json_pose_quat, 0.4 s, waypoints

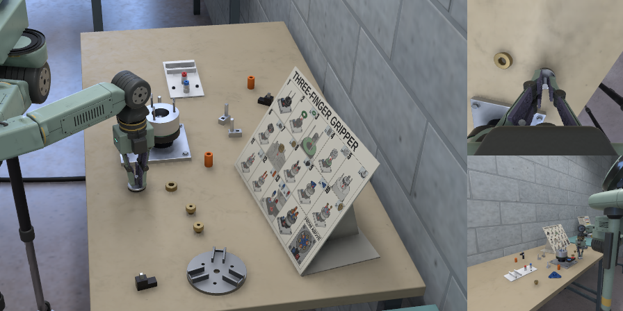R 516 -121 35, 0 0 -100, -86 -51 0, 10. Base. Camera 825 -1555 1139, -4 81 -58, 100 7 3
{"arm": {"position": [0.516, -0.121, 0.035], "rotation": [0.000, 0.870, -0.494, 0.001], "gripper": 0.010}, "base": [0.000, 0.000, 0.000]}

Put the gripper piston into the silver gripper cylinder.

{"arm": {"position": [0.516, -0.121, 0.045], "rotation": [0.000, 0.870, -0.494, 0.002], "gripper": 0.006}}
